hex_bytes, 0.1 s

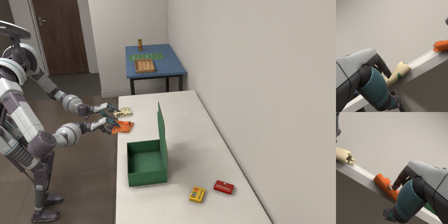R -419 1051 1736, 76 64 11, 63 -77 10, 33, tips 21 22 153, 22 96 155, 9 54 92. L -453 1048 1959, 75 65 12, -64 76 -11, 33, tips 22 -22 153, 22 -95 155, 9 -55 93. Base. Camera 1041, -1 47 88, 100 3 0

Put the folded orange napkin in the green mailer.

7FD80D7F6800800800C407FF8237FE800800800800800800800800800800800800C388007D3800800800800800800800800800800
